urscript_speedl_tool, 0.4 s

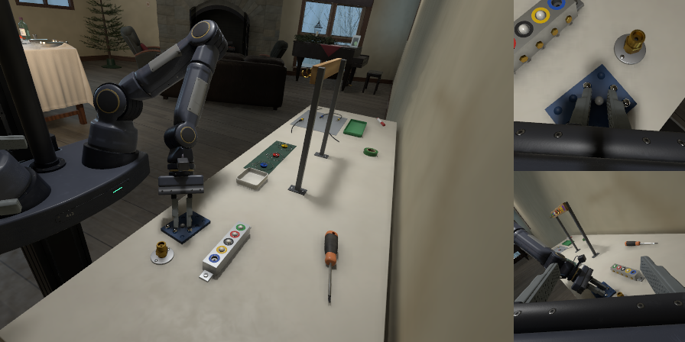R -326 214 325, 87 7 48, 43 36 -83, 110. L -150 468 536, 12 83 -54, -98 0 -21, 21. Camera 493, 5 49 87, 100 -9 0

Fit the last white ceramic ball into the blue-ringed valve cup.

speedl(in_tool([0.000, 0.000, 0.000, 0.00, 0.00, 0.00]), a=5) # right
rq_move(0) # right
speedl(in_tool([0.015, -0.005, -0.012, 0.00, 0.00, -0.01]), a=5) # left
rq_move(234) # left
